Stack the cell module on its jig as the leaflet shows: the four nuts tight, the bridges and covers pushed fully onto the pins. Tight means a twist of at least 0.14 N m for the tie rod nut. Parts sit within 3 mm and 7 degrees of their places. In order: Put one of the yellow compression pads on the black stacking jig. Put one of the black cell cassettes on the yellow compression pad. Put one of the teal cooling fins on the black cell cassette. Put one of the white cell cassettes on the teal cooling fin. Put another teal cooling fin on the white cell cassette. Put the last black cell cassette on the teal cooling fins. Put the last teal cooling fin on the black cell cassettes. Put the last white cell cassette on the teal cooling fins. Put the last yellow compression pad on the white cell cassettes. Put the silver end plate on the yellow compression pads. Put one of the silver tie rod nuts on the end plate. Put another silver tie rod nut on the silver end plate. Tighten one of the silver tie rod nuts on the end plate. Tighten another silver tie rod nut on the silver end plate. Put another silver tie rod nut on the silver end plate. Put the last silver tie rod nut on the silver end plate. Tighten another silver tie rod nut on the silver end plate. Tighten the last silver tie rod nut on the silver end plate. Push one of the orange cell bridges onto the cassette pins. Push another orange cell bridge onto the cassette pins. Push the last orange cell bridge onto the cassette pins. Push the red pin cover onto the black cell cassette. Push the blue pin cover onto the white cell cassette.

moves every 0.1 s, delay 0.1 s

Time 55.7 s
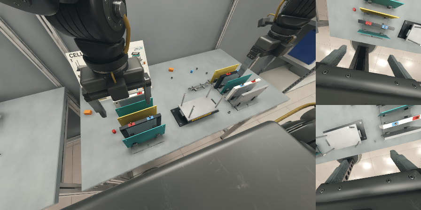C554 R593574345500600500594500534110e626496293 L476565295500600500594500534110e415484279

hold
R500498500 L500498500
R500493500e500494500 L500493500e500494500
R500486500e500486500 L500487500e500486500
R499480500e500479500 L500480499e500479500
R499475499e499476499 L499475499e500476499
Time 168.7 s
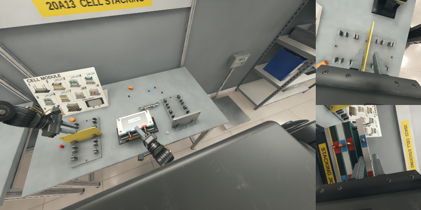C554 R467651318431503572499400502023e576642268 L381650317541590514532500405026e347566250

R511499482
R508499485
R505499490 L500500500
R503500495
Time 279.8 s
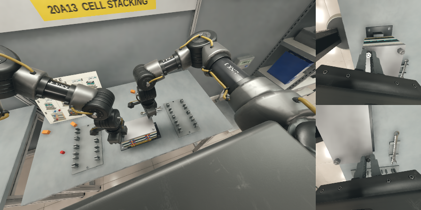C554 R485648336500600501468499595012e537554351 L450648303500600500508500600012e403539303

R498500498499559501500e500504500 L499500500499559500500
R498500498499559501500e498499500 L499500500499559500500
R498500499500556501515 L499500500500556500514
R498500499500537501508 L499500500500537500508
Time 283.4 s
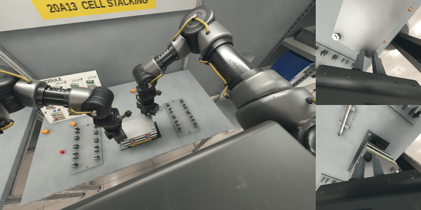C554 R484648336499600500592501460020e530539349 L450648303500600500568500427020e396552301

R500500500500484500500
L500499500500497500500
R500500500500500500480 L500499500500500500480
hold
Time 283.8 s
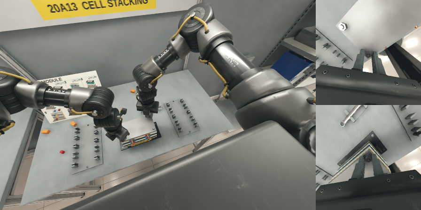C554 R485648336499600500598501483020e529538349 L450648303500600500583500444020e396553301

L500500499
hold
hold
hold
R500500500500522500500 L500500499500522500500
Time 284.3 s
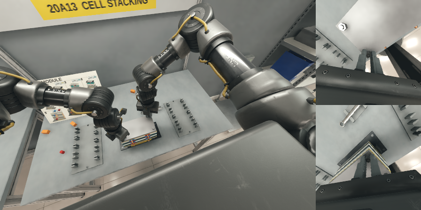C554 R485648336500600500598500482012e529538349 L450648303500600500583500444012e396553301

R500500500500545500500 L500500499500545500500
R500500500500559500500 L500501499500559500500e504492502
R500500499500560500500 L500501499500560500500
R500500499500559500500 L500500499500559500500
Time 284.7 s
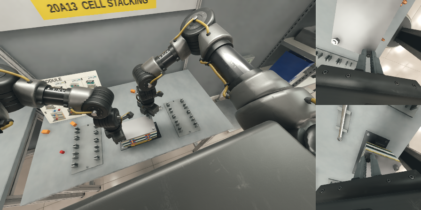C554 R485648336500600500572500431012e531540349 L451647303500600500539500408012e396551301

R500500499500559500500e506508503 L500500499500559500500
R500500499500559501500 L500500499500560500500
R500500499500559501500 L500500499500559500500
R500500499500559500500 L500500499500559500500e503493501
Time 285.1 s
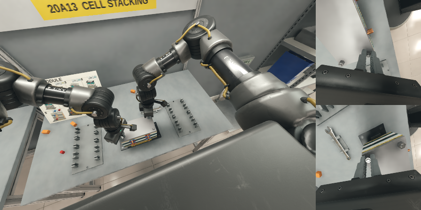C554 R485648336499600501500501400012e534545350 L451648303500600500460500408012e398549301

R500500498499559500500e505509502 L500500499500559500500
R500500498499559500500 L500500499500559500500
R500500498499559500500 L500501499500559500500
R500500498499560500500 L500501499500559500500
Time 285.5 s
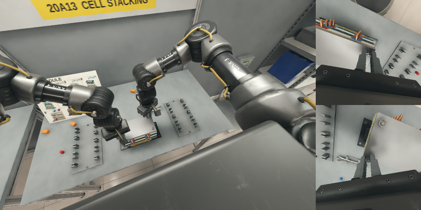C554 R485648336500600501429500430012e535548351 L451648303500600499407500464012e399546302

R500500498499560501500 L500501499500560500500e506492502
R500500497499558501500 L500500499500559500500
R500500497499559501500 L500500499500560500500
R499500497499559500500e500500500 L500500499500559500500
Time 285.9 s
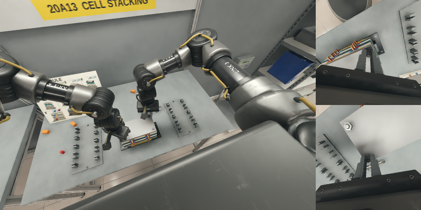C554 R485648336499600501400499504012e538554351 L450648303500600499410500543012e401544302

R499500497499559500500e497497500 L500500499500559500500
R499500497499559500500 L500500499500559499500e506491501
R499500497499559501500e499500500 L500500499500559499500
R499500498499559501500e499498500 L500501499500559499500
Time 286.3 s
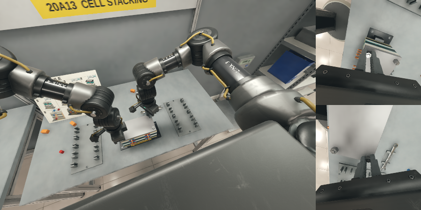C554 R485648336500600501433499575012e538553351 L450648303500600500468500595012e402540303

R498500498499559501500 L500501499500559500500
R498500498499559501500e501505500 L500501499500560500500
R498500498499560501500e499498500 L500501499500560500500
R498500498499559501500 L500500499499559500500
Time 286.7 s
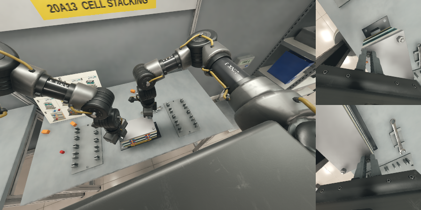C554 R485649336500600501508499600012e538555351 L450648303500600500547500588012e404538303

R498500499500555501514 L500500499499555500514
R498500499500537501508 L500500499499537500508
L500500499500516500500
L499500500
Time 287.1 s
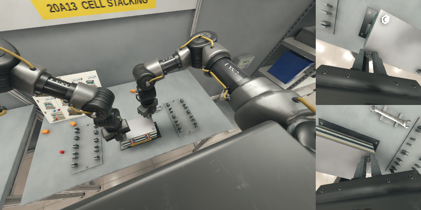C554 R485648336500600501564500576020e538555351 L451648303500600499589500545026e406535303

L499500500500500500500
hold
R501500500500496500500 L500500500500496500500
R501500500500478500500e498493500 L501500500500478500500
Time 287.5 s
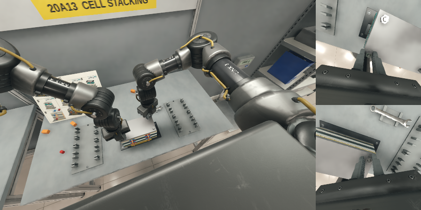C554 R485648336499600501565500576020e538556351 L451648303500600499590500544020e406535304

R500499500500457500500 L500500500500457500500
R499499499500444500500 L500500500500444500500e494505499
R499500499500441500500 L499500500500440500500
R500500500500440500500e496488500 L500500500500440500500
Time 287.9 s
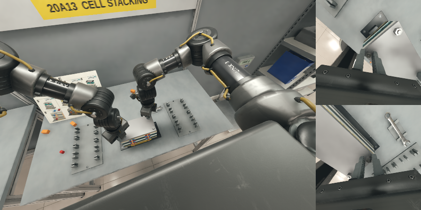C554 R485648336499600500513500599020e538552352 L450648303500600499552501586020e405537303

R501500500501440500500 L501500500500440500500
R500499500501441500500 L500500500500441501500
R500500499500441500500 L500500500500442501500e498505500
R500499500500441500500 L500499500500441500500
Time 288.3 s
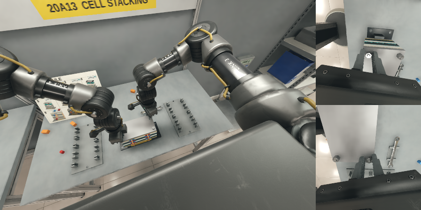C554 R485648336499600500437499578020e536549351 L450648303500600499473501596020e402540303

R500500500501441500500e494488498 L500500500500441500500
R500500500501441500500 L500500499500440500500
R499500500501440500500 L500500500500440501500
R500500500500440500500e493487497 L500500500500440501500e499506500
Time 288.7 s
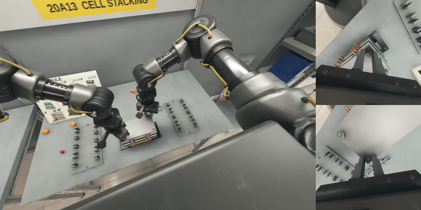C554 R485648336499600500400499509020e534544350 L450648303500600499412501548020e401543303

R501500500500441500500 L500500500500441500500
R501499500500441500500 L500500499500441500500
R500500499501441500500e500499500 L500500499500441500500
R499499500501441500500 L500500500500441501500
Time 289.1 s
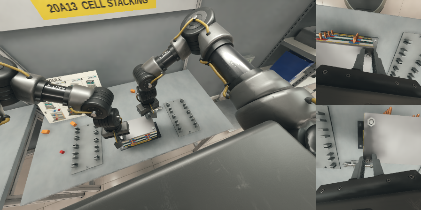C554 R485648336499600500425499434020e531540349 L450648303501600499405500469020e399546302

R500500500500441500500e502502501 L500500500500441501500e499504499
R500499501500441500500e500501500 L501500500500441501500
R501501500500441500500 L501500500500441500500
R500500500501441500500e502501501 L501500500500441500500
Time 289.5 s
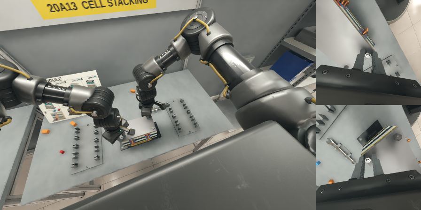C554 R485648336499600500495500400020e531540349 L451648303500600499456499410020e398548302

R500500499501440500500 L499500500500440500500
R500500499500440500500e500500500 L499500499500440500500
R500499500500440500500e500501500 L500500500500440500500
R500500500500441500500 L501500500500441500500
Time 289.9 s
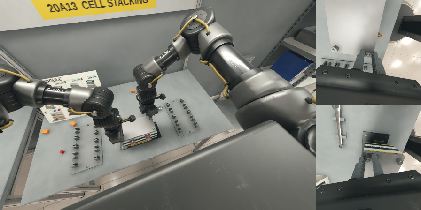C554 R485648336499600500569501427020e531540349 L450648303500600500534499406020e397552301

R500500500500444500500 L501500500500444501500e500506500
R500500500501463500500 L500500500500463500500
R500500500500484500500 L500500500500484500500
R500499500500497500500 L499500499
